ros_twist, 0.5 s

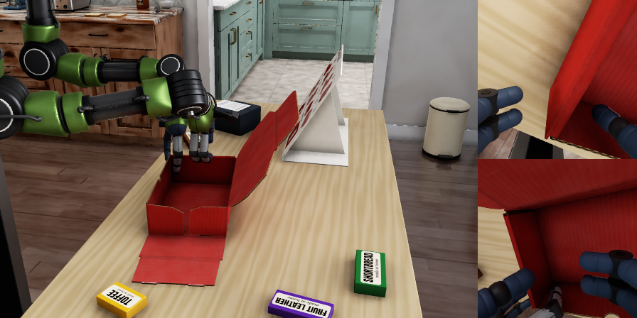R 503 42 135, 5 35 -94, -10 -93 -35, 37, tips 0 -28 129, 12 26 130, -12 27 131. L 401 130 58, -8 -5 -100, 33 -94 2, 63, tips 0 41 140, 12 -39 141, -12 -40 141. Base. Camera 669 -1036 600, -8 91 -41, 100 9 0

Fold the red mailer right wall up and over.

right_twist: {linear: {x: -0.027, y: -0.244, z: -0.002}, angular: {x: -0.16, y: 0.02, z: 0.16}}
right_gripper: {position: 0.039}
right_thumb: {thumb_x: 0.000, thumb_y: 0.000, thumb_z: 0.000}
right_index: {index_x: 0.000, index_y: 0.000, index_z: 0.000}
right_middle: {middle_x: 0.000, middle_y: 0.000, middle_z: 0.000}
left_twist: {linear: {x: 0.122, y: -0.110, z: 0.038}, angular: {x: 0.09, y: -0.14, z: -0.53}}
left_gripper: {position: 0.066}
left_thumb: {thumb_x: 0.000, thumb_y: 0.002, thumb_z: 0.001}
left_index: {index_x: 0.000, index_y: -0.002, index_z: 0.001}
left_middle: {middle_x: 0.000, middle_y: -0.002, middle_z: 0.001}
cmd_vel: {linear: {x: 0.000, y: 0.000}, angular: {z: 0.000}}
